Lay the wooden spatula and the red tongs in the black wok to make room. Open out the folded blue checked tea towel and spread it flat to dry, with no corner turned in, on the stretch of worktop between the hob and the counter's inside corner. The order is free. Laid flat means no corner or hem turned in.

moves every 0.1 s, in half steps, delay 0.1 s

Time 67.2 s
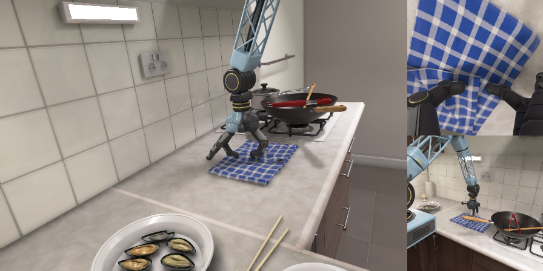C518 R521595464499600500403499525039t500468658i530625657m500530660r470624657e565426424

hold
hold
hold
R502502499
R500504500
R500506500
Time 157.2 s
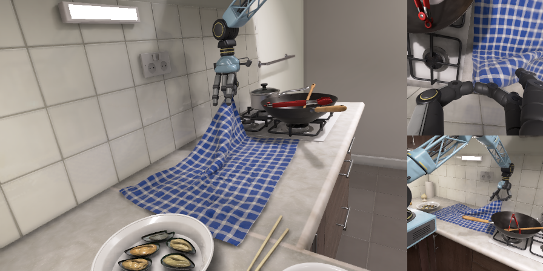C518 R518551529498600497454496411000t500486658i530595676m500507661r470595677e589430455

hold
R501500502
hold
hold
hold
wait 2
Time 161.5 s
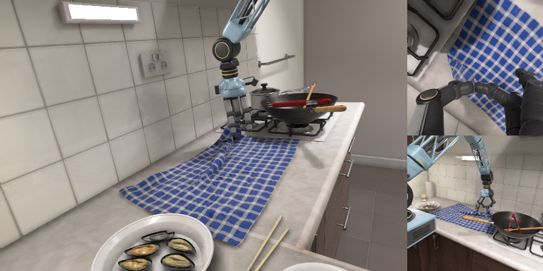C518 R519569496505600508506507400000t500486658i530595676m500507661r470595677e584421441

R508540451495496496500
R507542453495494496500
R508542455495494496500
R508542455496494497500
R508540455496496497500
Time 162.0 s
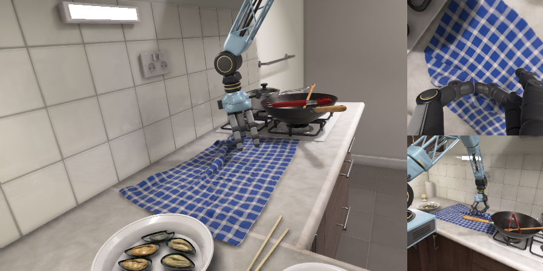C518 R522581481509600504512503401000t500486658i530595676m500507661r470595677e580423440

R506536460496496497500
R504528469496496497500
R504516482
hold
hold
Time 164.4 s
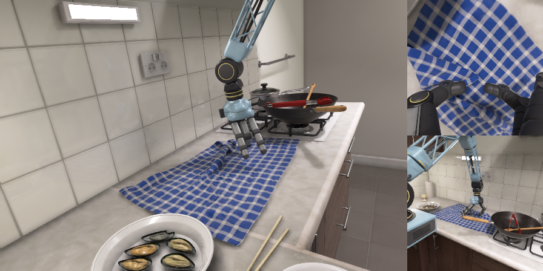C518 R522584472510599502515500401034t500470658i530625657m500527660r470624657e576424437

R431466469500512500500
R417478467499516503500
R409486465499518503500
R406486464499520503500
R405488462500520504500
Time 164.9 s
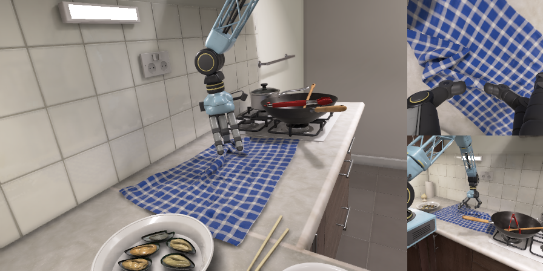C518 R503576464509600501502501400034t500470658i530625657m500527660r470624657e570424430

R406488464502520504500
R406488464502520504500
R406490464500518504500
R405492462500518504500
R405496462500520504500
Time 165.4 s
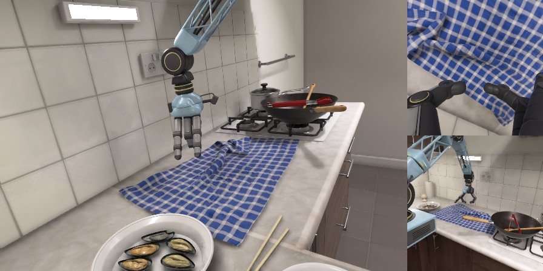C518 R477573454506600500483501401034t500470658i530625657m500527660r470624657e558432423

R407504461500520504500
R407510461500520504500
R409514460500520504500e448560467
R408518459500518504500
R408518459500518504500
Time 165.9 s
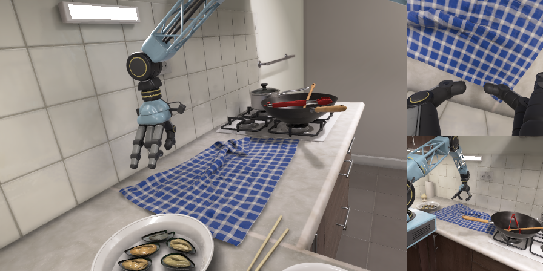C518 R451574443504600499464500407034t500470658i530625657m500527660r470624657e544447416

R409518460500520504500
R411520461501520506500
R413522460503518505500
R422526465502516504500
R435532471500514504500
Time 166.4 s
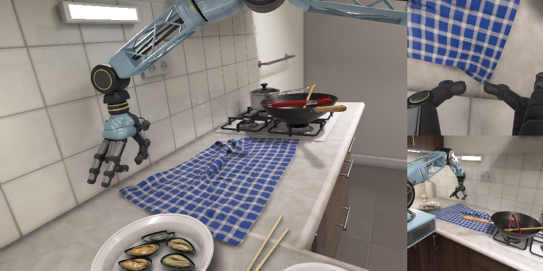C518 R426579432501600499448499415034t500470658i530625657m500527660r470624657e531470408

R460536485
R485534497
R498520501
hold
hold
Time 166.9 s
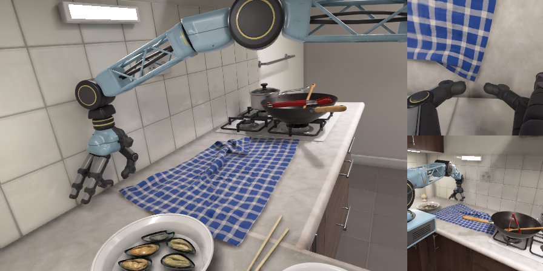C518 R417587428499600499443499418034t500470658i530625657m500527660r470624657e526488405

hold
R504512503500510500500
R509522504498518501500
R514530504498520501500
R512528505498520501500
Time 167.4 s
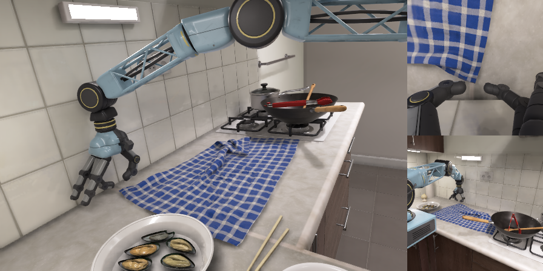C518 R417590428499600498437498422034t500470658i530625657m500527660r470624657e526487405

R508526502500512500500
R503522501500506500500
hold
R500502500
hold
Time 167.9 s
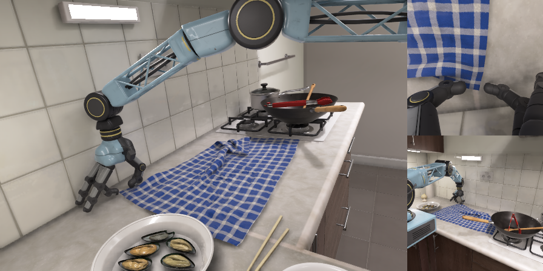C518 R419596429498600498429498429034t500470658i530625657m500527660r470624657e526488405

hold
hold
R500502500
R500506500
R500508500
R500506500
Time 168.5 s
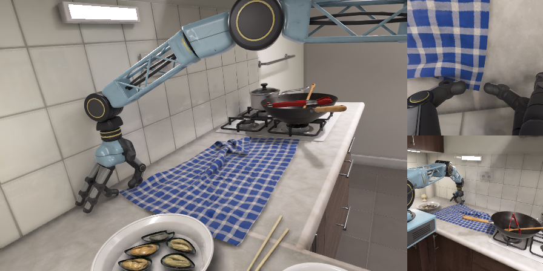C518 R419597429498600498430498429034t500470658i530625657m500527660r470624657e526489405

R500506500
R500506500
R500508500
R500500500
hold
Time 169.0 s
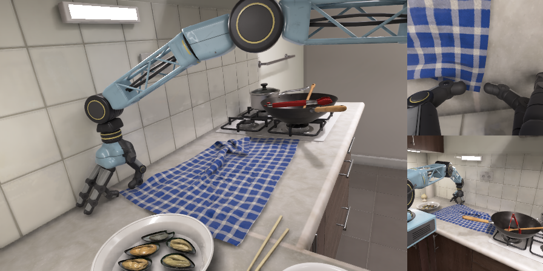C518 R419598429498600498430498429034t500471657i530625657m500527660r470624657e526490405

hold
Rt500500501
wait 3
Rt500503501m500497500
Rt500505500m500495500
Rm500495500
Rm500495500
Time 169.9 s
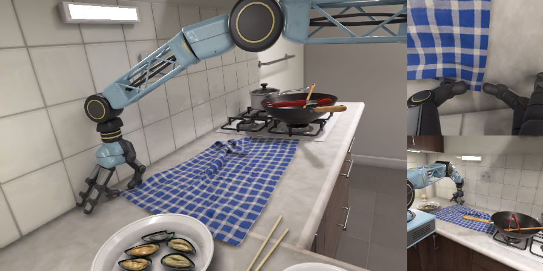C518 R419598429498600498430498429028t500473658i530625657m500524660r470624657e526489405

Rt500503500m500495500
Rm500495500
Rt500503500m500495500
Rt500503500m500495500
Rt500504500m500495500
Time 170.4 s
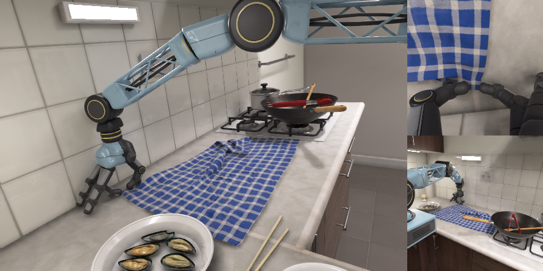C518 R419598429498600498430498429017t500477657i530625657m500517660r470624657e526489405

Rm500495500
Rt500504500m500495500
R500502500t500504501m500495500
Rt500504501m500495500
Rt500504500m500495500
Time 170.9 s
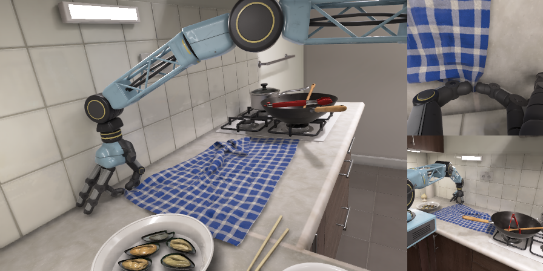C518 R419598429498600498430498429005t500482658i530625657m500510660r470624657e526489405

Rt500504500m500495500
Rt500504500m500495500
Rt500502499m500496498r500500501
Rt500505497i500495504m500491495r500496503
Rt500508496i500493506m500487492r500493506
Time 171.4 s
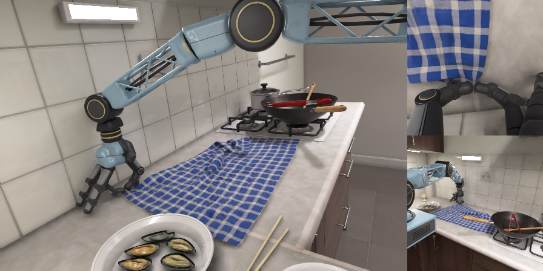C518 R419597429498600498430498429000t500484658i530625657m500507661r470625657e526489405

R502502499t500508496i500493506m500487492r500493506
Ri500492506r500492506
R500500500i500492506r500492506
Ri500492506r500492506
R501502502i500492505r500492505
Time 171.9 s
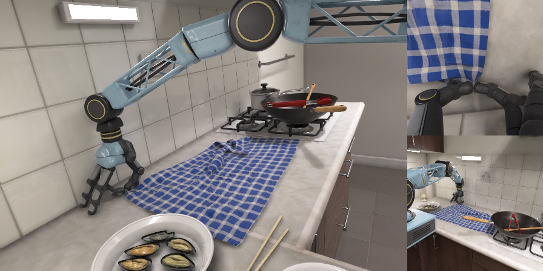C518 R419597429498600498430497429000t500485658i530615665m500507661r470614665e526489405

Ri500492505r500492505
Ri500492505r500492505
Ri500492505r500492505
R504496503i500492505r500492505
R504482503i500492505r500492505
R506470499i500492505r500492505
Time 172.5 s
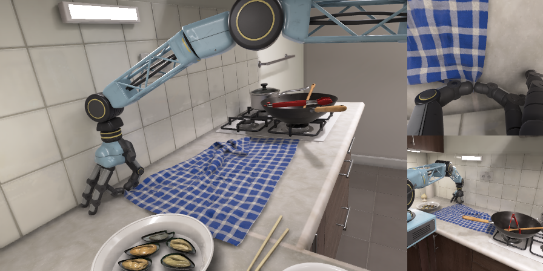C518 R419597428498600497430496429000t500485658i530610668m500507661r470609669e526488406

R509460491i500492504r500492505
R509458486i500494503r500493503
R507464487i500495502r500496502
R504478491i500495502r500497501
R503490494r500497501
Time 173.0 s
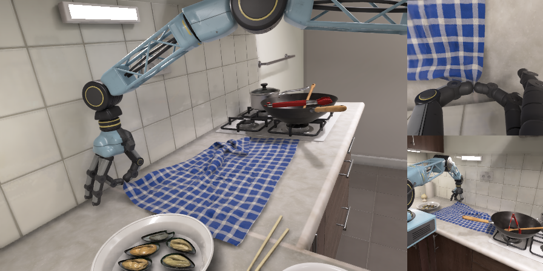C518 R421588427498600498430497429000t500485658i530599675m500507661r470597675e528478404

hold
hold
hold
R508480494504506503500
R516460487510512506500
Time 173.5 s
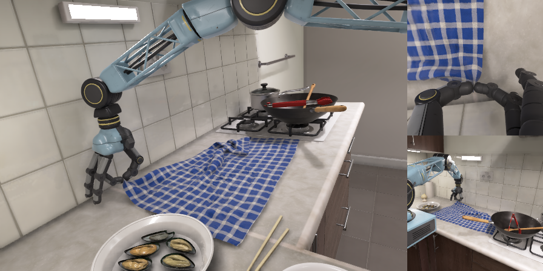C518 R421586426498600498429498429000t500485658i530595676m500507661r470594676e528477404

R524442481514514509500
R527442479515516508500
R528442480515518508500
R531442481516518509500
R536442483516518509500
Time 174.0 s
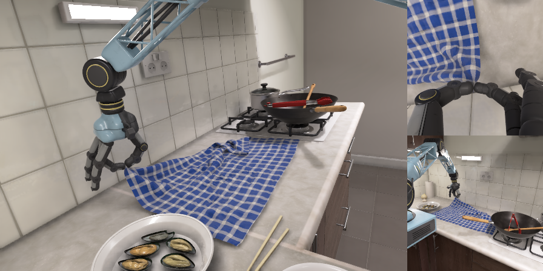C518 R428572421491599512419500441000t500485658i530595676m500507661r470594676e534454393

R539444484517518507500
R540446485517520507500
R543448486516520509500
R546450489516518509500
R547452491517518507500
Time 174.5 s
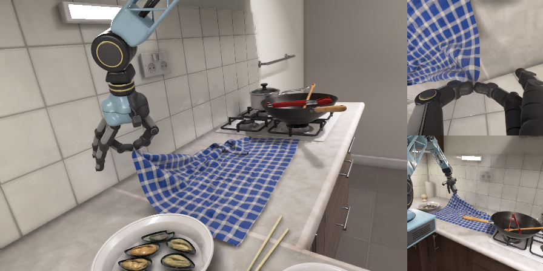C518 R439557417486595529410500456000t500485658i530595676m500507661r470594676e544434376

R538460491514516504500
R528468492511512503500
R517482498507506501500
hold
R500502500
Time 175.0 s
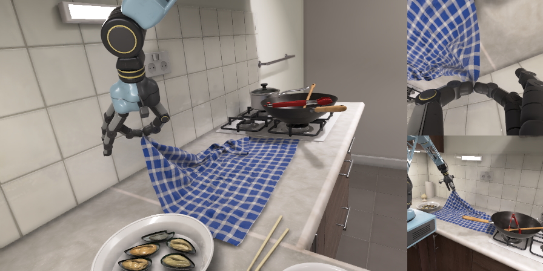C518 R447548416485591539406500466000t500485658i530595676m500507661r470594676e552425363

hold
hold
hold
hold
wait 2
R482510505497494499500
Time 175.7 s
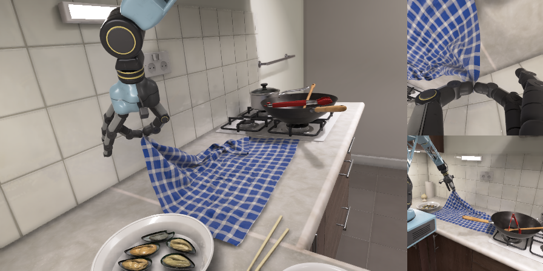C518 R447549416486591540406500466000t500485658i530595676m500507661r470594676e552425363

R464522513494488497500
R450534520491484496500
R442538519488480495500
R440540519488478495500
R438542520488478495500
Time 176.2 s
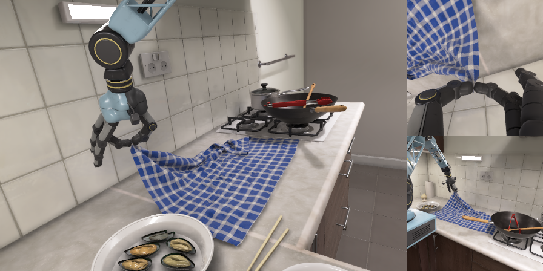C518 R435556419485594531412501453000t500485658i530595676m500507661r470594676e545433373

R440546516486480494500
R443548512486482494500
R447552508488484495500
R450556504488484495500
R457558500487484493500
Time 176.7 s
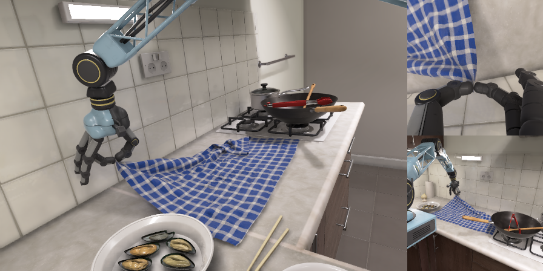C518 R421568422487597519420501440000t500485658i530595676m500507661r470594676e534454389

R463560499487486493500
R472558494490488494500
R479556491490488494500
R485548490491490496500
R490540494494492497500
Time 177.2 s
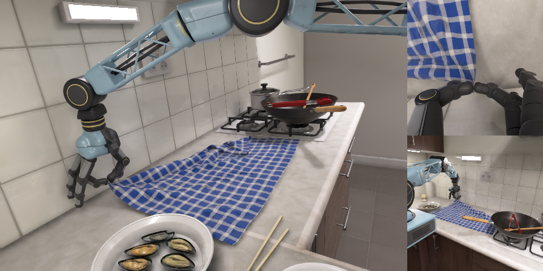C518 R411585420493600506429499429000t500485658i530595676m500507661r470594676e526481397

R495522496
R499508498498500501500
hold
hold
hold
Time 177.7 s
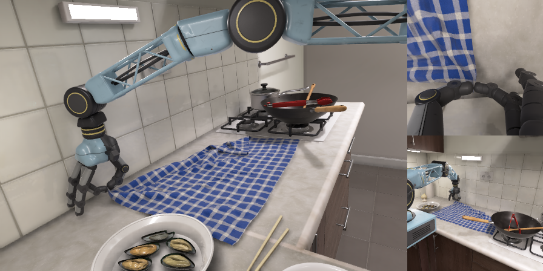C518 R410589419494600503431498428000t500485658i530595676m500507661r470594676e524490398

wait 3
Rt500506497i500503499m500490494r500503499
Rt500498498i500514493m500502497r500514493
Rt500489500i500522488m500516499r500523486
Rt500486501i500520487m500520500r500522486
Rt500487501i500515489m500518501r500516489
